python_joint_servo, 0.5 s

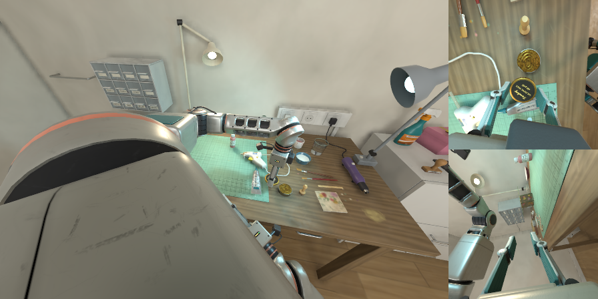R joints 39 6 -90 101 -134 5 -103, 263 302 122, -6 100 0, 0 0 -100, 38. L joints 67 49 -71 101 -144 112 127, 546 313 57, 0 0 -100, -90 -43 0, 65. Torso joints 260. Camera 107 71 605, 43 63 -64, 83 -56 0
right.servo_j([0.676, 0.109, -1.567, 1.758, -2.338, 0.079, -1.796])
right.gripper.move(0.038)
left.servo_j([1.168, 0.857, -1.233, 1.758, -2.505, 1.957, 2.217])
left.gripper.move(0.065)
torso.move(0.260)

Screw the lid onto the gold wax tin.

right.servo_j([0.675, 0.109, -1.567, 1.758, -2.339, 0.080, -1.796])
left.servo_j([1.185, 0.678, -1.265, 1.624, -2.552, 1.956, 2.259])
left.gripper.move(0.055)
